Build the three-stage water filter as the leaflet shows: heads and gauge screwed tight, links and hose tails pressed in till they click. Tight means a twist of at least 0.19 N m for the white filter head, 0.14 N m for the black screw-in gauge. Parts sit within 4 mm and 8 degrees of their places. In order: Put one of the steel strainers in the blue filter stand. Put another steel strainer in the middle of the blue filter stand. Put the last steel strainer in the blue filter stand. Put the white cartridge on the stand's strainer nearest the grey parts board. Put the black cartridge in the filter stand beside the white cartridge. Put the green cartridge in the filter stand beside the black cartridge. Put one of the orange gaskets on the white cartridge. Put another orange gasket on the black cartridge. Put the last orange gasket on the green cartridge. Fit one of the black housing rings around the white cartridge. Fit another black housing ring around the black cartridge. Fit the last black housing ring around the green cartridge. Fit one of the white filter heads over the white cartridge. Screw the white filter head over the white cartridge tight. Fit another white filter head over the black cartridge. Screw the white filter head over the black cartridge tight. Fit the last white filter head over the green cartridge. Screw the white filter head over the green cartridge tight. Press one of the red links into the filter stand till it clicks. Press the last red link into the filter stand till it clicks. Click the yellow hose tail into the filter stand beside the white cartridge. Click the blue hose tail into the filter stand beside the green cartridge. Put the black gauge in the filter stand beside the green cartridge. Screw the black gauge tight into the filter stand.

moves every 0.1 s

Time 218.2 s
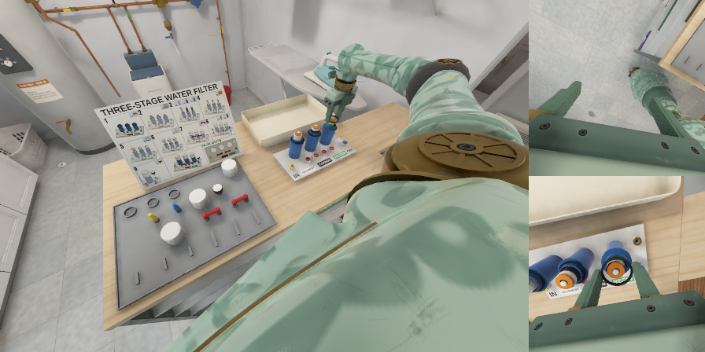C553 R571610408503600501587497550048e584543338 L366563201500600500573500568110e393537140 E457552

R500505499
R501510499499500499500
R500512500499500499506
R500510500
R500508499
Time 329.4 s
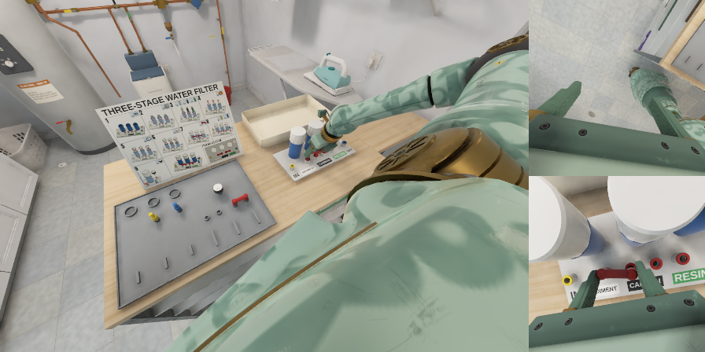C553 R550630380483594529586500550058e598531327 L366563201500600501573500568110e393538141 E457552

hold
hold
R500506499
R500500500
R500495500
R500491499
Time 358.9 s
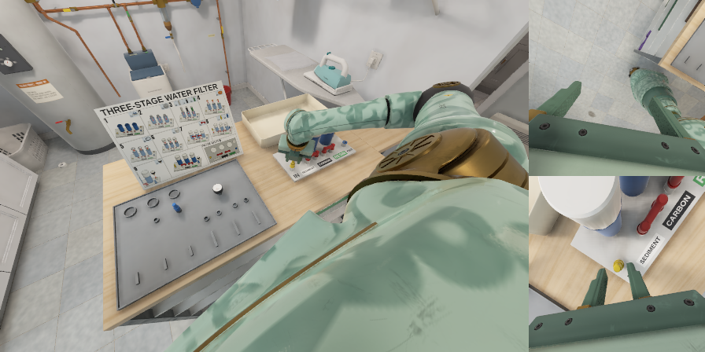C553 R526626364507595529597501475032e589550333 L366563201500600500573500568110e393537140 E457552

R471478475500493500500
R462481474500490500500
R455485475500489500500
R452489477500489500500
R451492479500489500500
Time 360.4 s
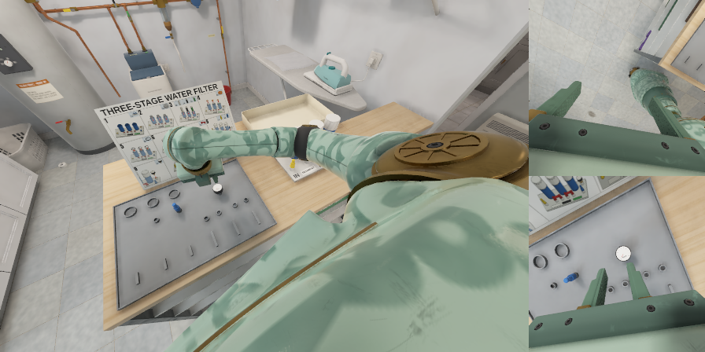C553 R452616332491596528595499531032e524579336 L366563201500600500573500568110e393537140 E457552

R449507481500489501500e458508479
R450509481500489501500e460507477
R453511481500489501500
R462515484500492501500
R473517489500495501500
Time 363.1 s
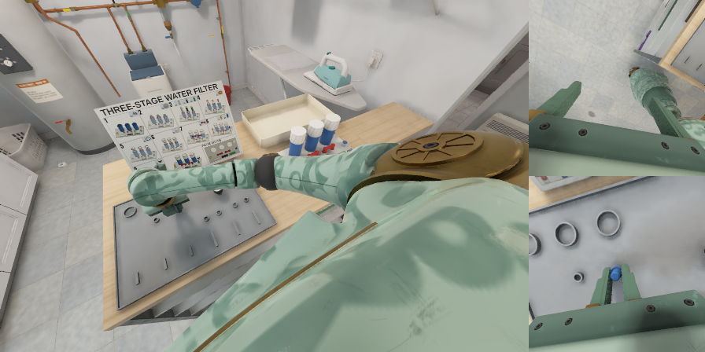C553 R424638321485596525587501550016e503586319 L366563201500600500573500568110e393537140 E457552

R500489500
R502478501
R512471504
R525471508
R538475513
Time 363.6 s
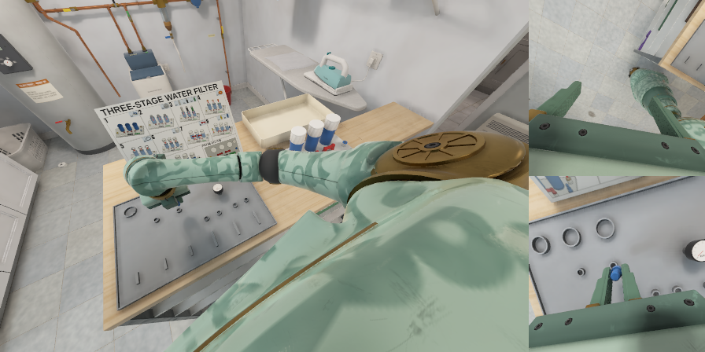C553 R428627322484595525586501550016e507585324 L366563201500600500573500568110e393537140 E457552

R547479516
R552483517
R554486518501500499500
R554488519
R554489520
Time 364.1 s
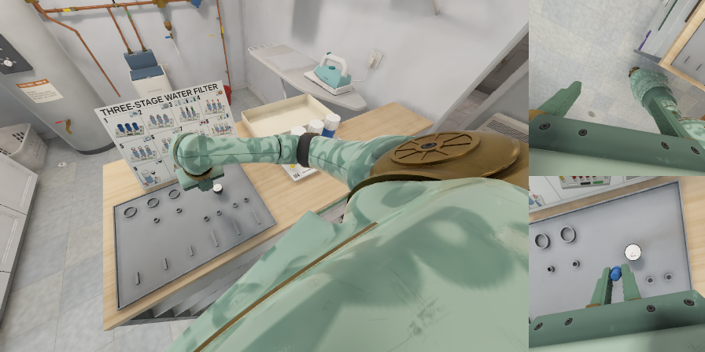C553 R455618331484595526586501550016e532582336 L366563201500600500573500568110e393537140 E457552

R554491520
R554492520
R554492521
R554493521500500499500
R554494521
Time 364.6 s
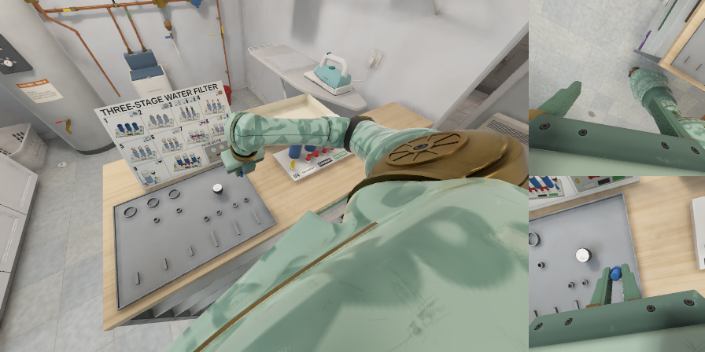C553 R483613341484595525587501550016e562572339 L366563201500600500573500568110e393537140 E457552

R553495521
R553495522
R552496522
R552496522500499499500
R551497522
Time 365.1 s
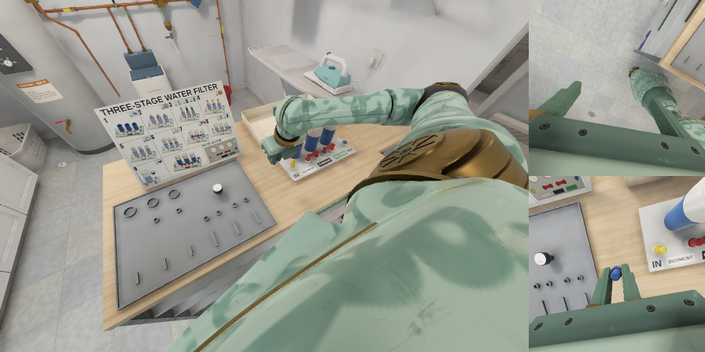C553 R511611353485596525587501550016e590548333 L366563201500600500573500568110e393537140 E457552

R551497523
R551498524
R551498525
R551499525
R551500525501500500500
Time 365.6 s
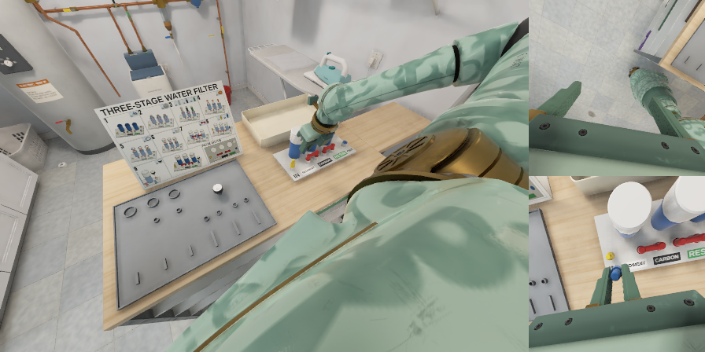C553 R538610366485596525587501550016e599518322 L366563201500600500573500568110e393537140 E457552

R551501526
R550502527e505492490
R550503528e506501493
R549505529
R549507530
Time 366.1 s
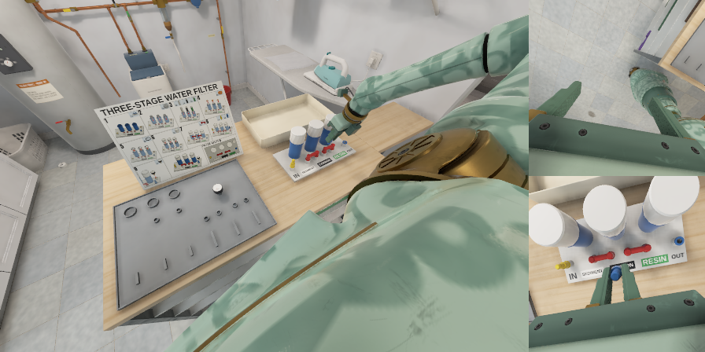C553 R565612380485596525587501550016e601514317 L366563201500600500573500568110e393537140 E457552

R547510531
R546513532
R542518534
R536523534
R523527530
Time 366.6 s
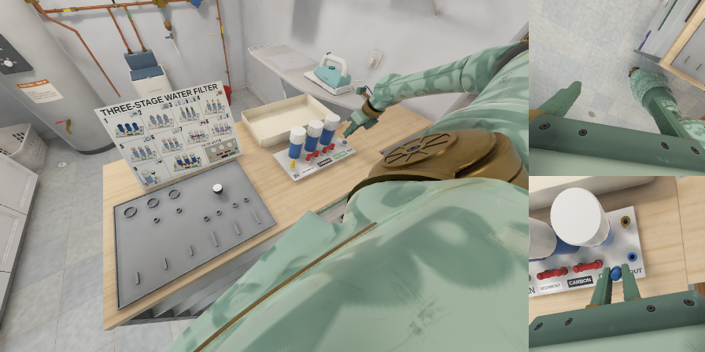C553 R586619395484596525586501550016e601528322 L366563201500600500573500568110e393537140 E457552

R510526523
R502517513
hold
hold
hold
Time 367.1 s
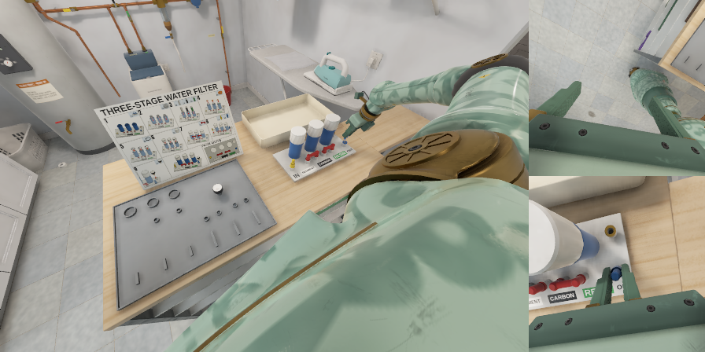C553 R590627403485595525586500550016e597537327 L366563201500600500573500568110e393537140 E457552

hold
hold
R502504496
R504507493499500499500
R503508495
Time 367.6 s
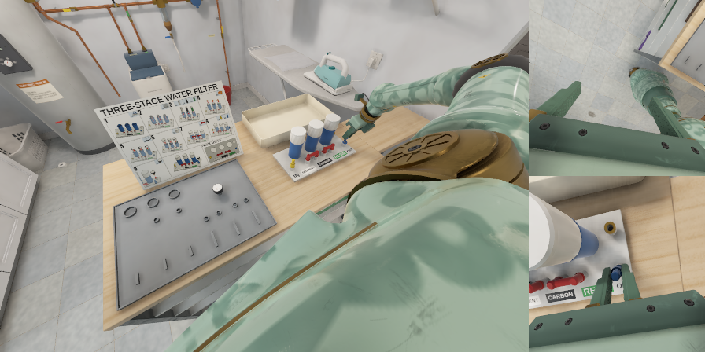C553 R591629402485596525586500550016e598537327 L366563201500600500573500568110e393537140 E457552

R501508498
R500510500
R500510500
R500507499
hold
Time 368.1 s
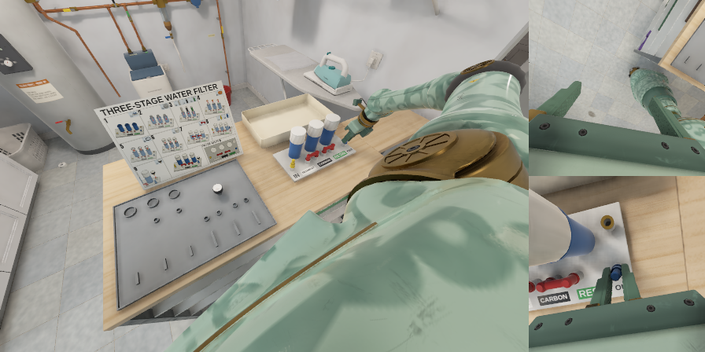C553 R591633401486596525586500551016e596540328 L366563201500600500573500568110e393537140 E457552

hold
hold
R500503500
R499507501
R499511501
R499514501
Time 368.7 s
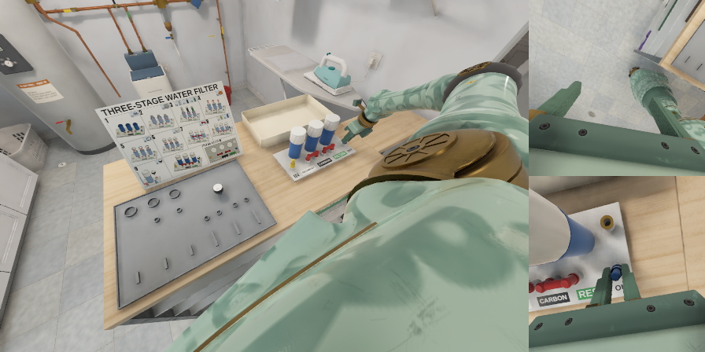C553 R591633402486596525586500550016e596541329 L366563201500600501573500568110e393538141 E457552

R499515501
hold
hold
R499510500
R499506500
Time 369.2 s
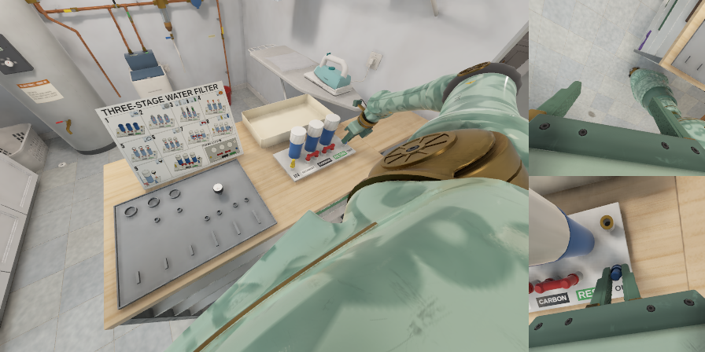C553 R591634402486596526587500550016e596540329 L366563201500600500573500568110e393538140 E457552

R499502500
R500499499
R500498499
hold
hold
R500500500
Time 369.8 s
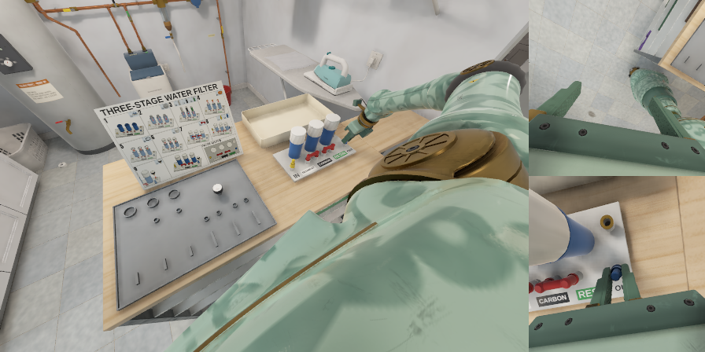C553 R591633401486596525586500550016e596540328 L366563201500600500573500568110e393537140 E457552

R500501499499500500516
hold
R500501500
hold
hold
hold
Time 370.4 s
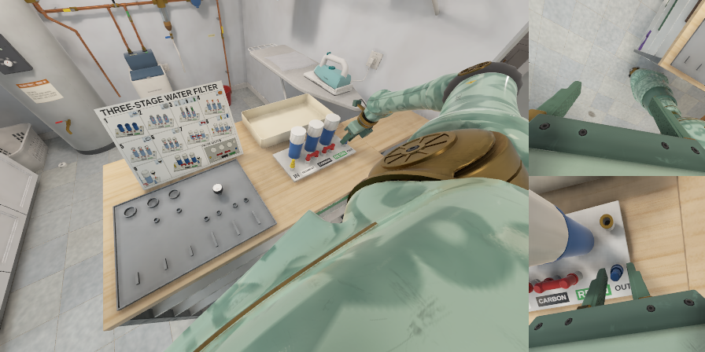C553 R591634401486596524586500550032e596540328 L366563201500600500573500568110e393537140 E457552

R500493500
R500486500
R500484500
R500484498
R498479489501498501500
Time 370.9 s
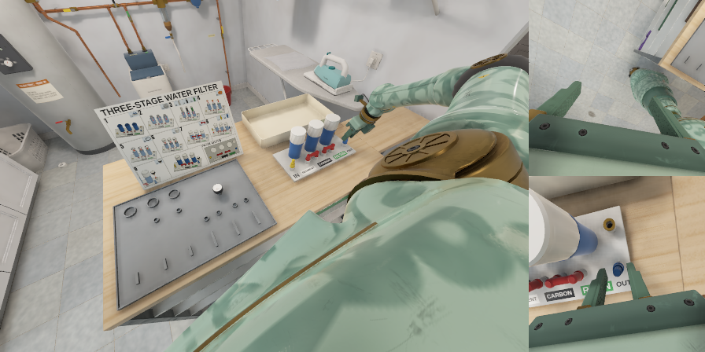C553 R591628401486596524586500550032e598536327 L366563201500600500573500568110e393537140 E457552

R495472478501495501500
R486470467501491500500
R474473462501487500500
R464480460500485501500
R459486462500485502520
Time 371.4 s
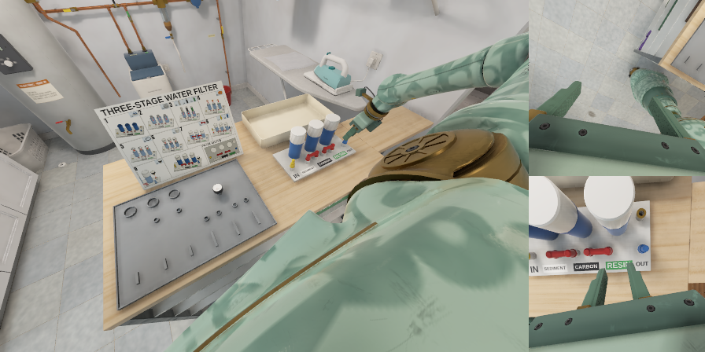C553 R581615385481595524577499564032e604519316 L366563201500600500573500568110e393537140 E457552

R456491464500486502500
R453493465500486502500
R451495467500485502500e499493498
R449497469500485502500e497498503
R448498472501486502500e495501507
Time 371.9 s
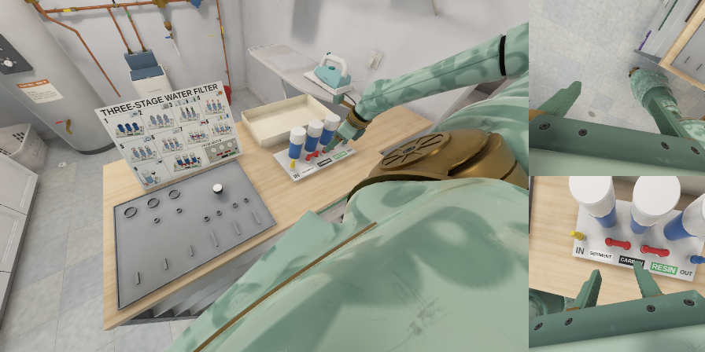C553 R556611368473595519558500582052e603512314 L366563201500600500573500568110e393537140 E457552

R448500473501486501500e495507511
R448501474500486502500e495513514
R448501476500486502500
R448502477500486502500
R447503479500486502500
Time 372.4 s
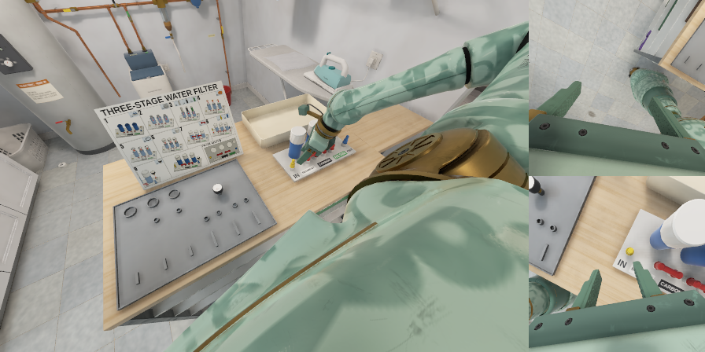C553 R532612356468594513537500593052e600520322 L366563201500600500573500568110e393537140 E457552

R447504481500486502500
R447505482501486502500
R446505483501486502500
R446506485500486502500
R446507487500486502500
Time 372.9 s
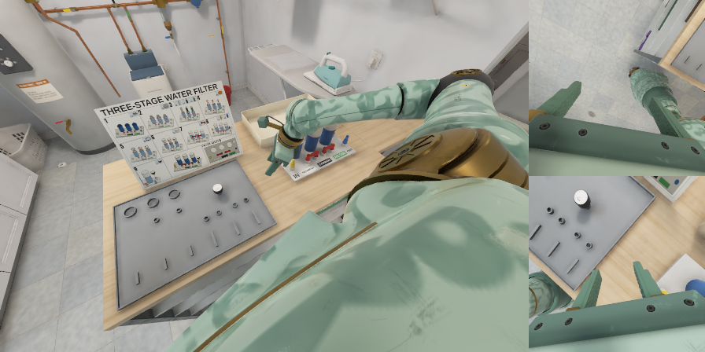C553 R500615346463593503509500600052e590548333 L366563201500600500573500568110e393537140 E457552

R445507487501486502500
R445508488501487502500
R446509490500487501500
R446511492500486501500
R448513493500487502500
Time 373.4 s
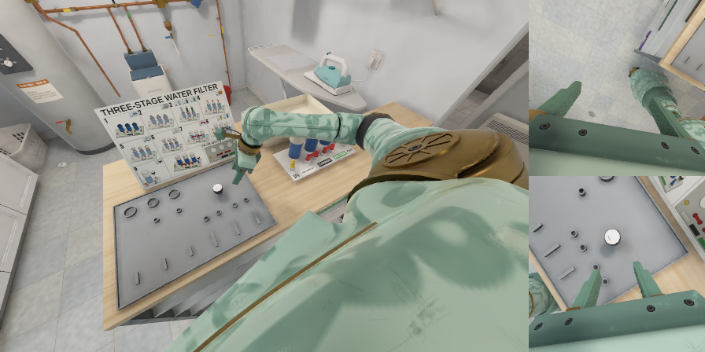C553 R471620341461592493483500599052e564572338 L366563201500600500573500568110e393537140 E457552

R457516495500491502500
R468516497500495501500
R483510499
R495503500
hold
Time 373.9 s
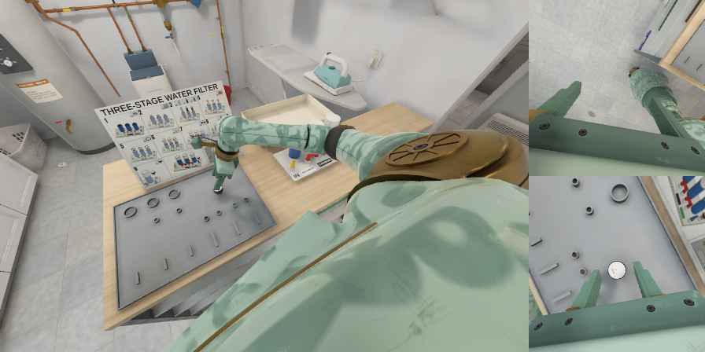C553 R456626339461591489474500596052e550579338 L366563201500600500573500568110e393537140 E457552

hold
hold
hold
R501511499
R501521498
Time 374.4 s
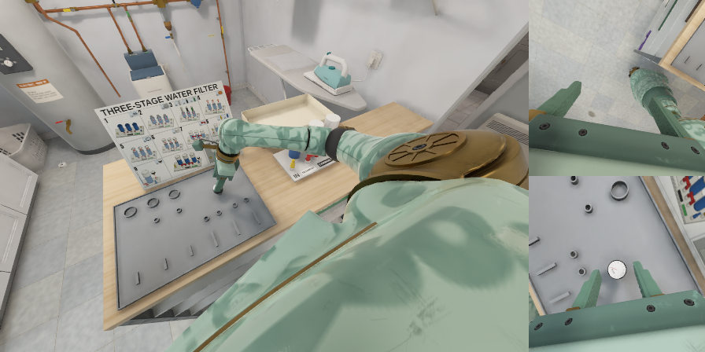C553 R457629339461591489474500597052e550580337 L366563201500600500573500568110e393537140 E457552

R501524499
R501520500
R500514500
R500508499
hold
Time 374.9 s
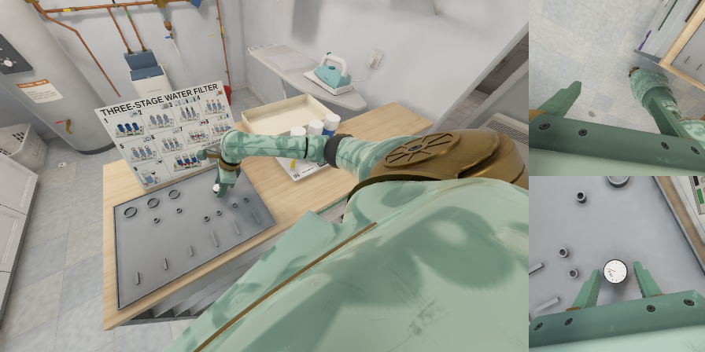C553 R457637339461591489474500597052e550584335 L366563201500600500573500568110e393537140 E457552

R501501500
R501500500500500501460
R500500500500500500460
R500499500500500500460
R500499500500500500490
R500499500500500500490
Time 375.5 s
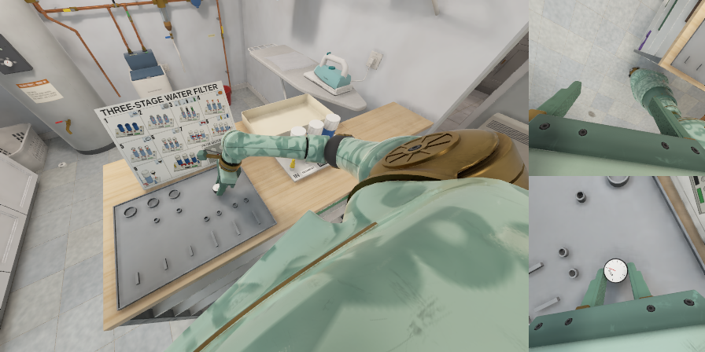C553 R457637339461591489474500597034e550584334 L366563201500600500573500568110e393537140 E457552

R500500500500500500490
hold
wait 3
R500490499
R502480500
R511473503501496500500
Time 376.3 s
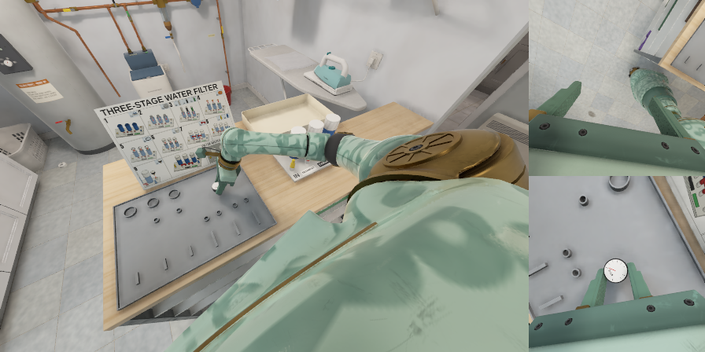C553 R457633339460591489474500597034e551582336 L366563201500600500573500568110e393537140 E457552

R522472506500492500500
R529470510500487500500
R534468513500483500500
R536469515500481500500
R537470516500481500500
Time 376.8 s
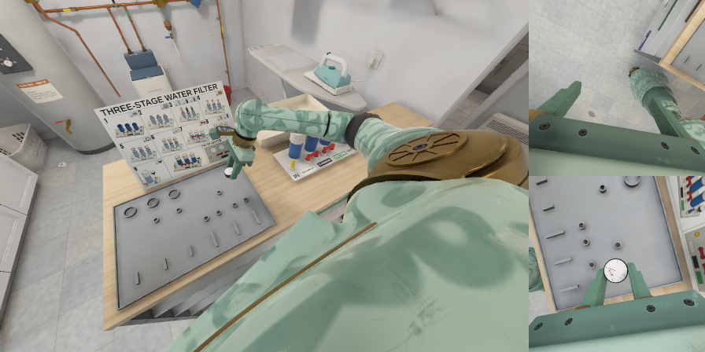C553 R472618344464591481452499588034e563570340 L366563201500600500573500568110e393537140 E457552

R538473518500481499500
R539474520500481499500
R539476521500481500500
R540477522500481500500
R540479523500481499500
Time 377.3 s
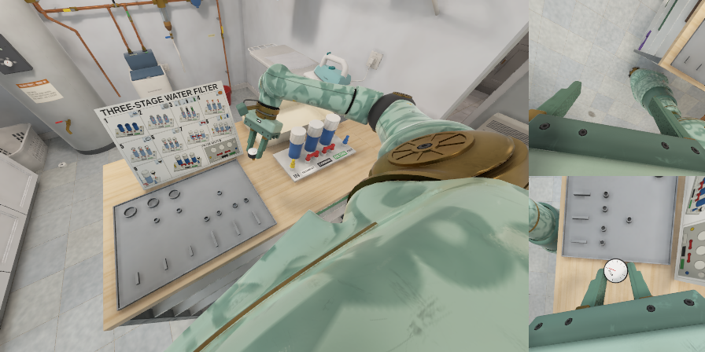C553 R492604354472591470425499567034e573559341 L366563201500600500573500568110e393537140 E457552

R540480524500481499500
R540482525500481500500
R541483526500482500500
R542485527500482499500
R542487528500481499500
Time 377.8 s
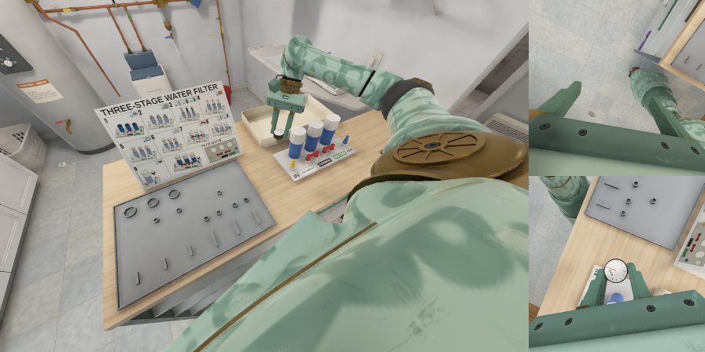C553 R513595367484591462408500539034e577552341 L366563201500600500573500568110e393537140 E457552

R541491528500481500500
R540495528501482500500
R534502523501486499500
R525508517500491499500
R514507510500495499500e498499500
